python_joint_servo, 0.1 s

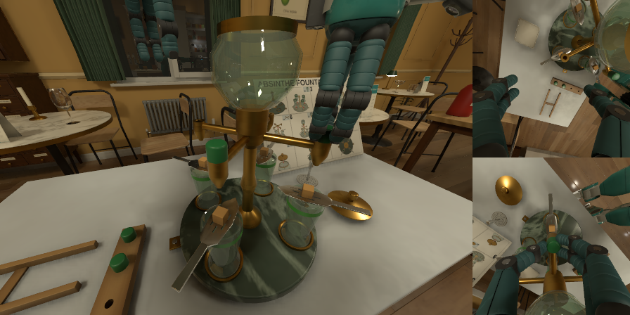R joints 91 55 -64 117 94 -94 -75, 393 -110 233, -2 1 -100, -92 40 2, 11, tips 0 -13 145, 12 15 146, -12 14 146. L joints 107 55 -71 95 -76 96 -79, 479 122 322, 0 0 -100, -81 -59 0, 104, tips 0 61 146, 12 -60 147, -12 -60 147. Torso joints 466. Base. Head 1 30. Camera 198 2 299, 87 2 -50, 2 -100 0
right.servo_j([1.583, 0.959, -1.117, 2.037, 1.647, -1.642, -1.311])
right.gripper.move(0.011)
right.move_thumb(0.000, -0.013, 0.145)
right.move_index(0.012, 0.015, 0.146)
right.move_middle(-0.012, 0.014, 0.146)
left.servo_j([1.863, 0.959, -1.241, 1.658, -1.333, 1.676, -1.382])
left.gripper.move(0.104)
left.move_thumb(0.000, 0.061, 0.146)
left.move_index(0.012, -0.060, 0.147)
left.move_middle(-0.012, -0.060, 0.147)
torso.move(0.466)
base.move(0.000, 0.000, 0.000)
head.move(0.017, 0.523)

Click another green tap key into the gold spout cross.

right.servo_j([1.585, 0.956, -1.116, 2.035, 1.648, -1.643, -1.310])
right.gripper.move(0.000)
right.move_thumb(0.000, 0.000, 0.139)
right.move_index(0.012, 0.004, 0.142)
right.move_middle(-0.012, 0.003, 0.142)
left.servo_j([1.861, 0.959, -1.242, 1.658, -1.333, 1.675, -1.383])
left.gripper.move(0.105)
left.move_middle(-0.012, -0.061, 0.146)
head.move(0.020, 0.523)
